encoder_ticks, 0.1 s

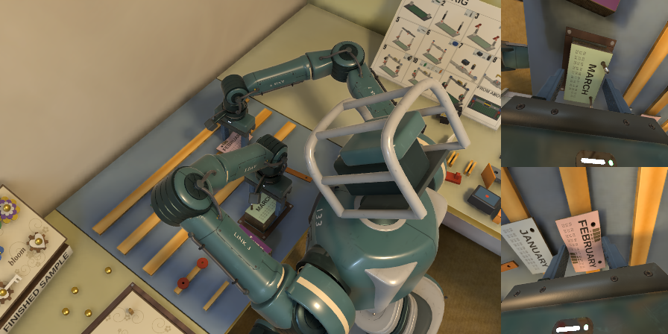R joints 105 31 -109 88 -77 80 -39, 511 -152 21, 0 -1 -100, 100 4 0, 57. L joints 127 8 -112 117 -60 62 4, 299 -16 55, 0 0 -100, 100 1 0, 68. Torso joints 250. Base. Camera -52 549 1055, 36 -50 -79, -79 -61 3
3242,2406,811,3047,1170,2963,1603,57,3498,2141,773,3379,1363,2752,2096,68,250,0,0,2048

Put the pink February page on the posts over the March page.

3242,2406,811,3047,1171,2963,1602,57,3498,2142,773,3380,1363,2752,2096,68,250,0,0,2048
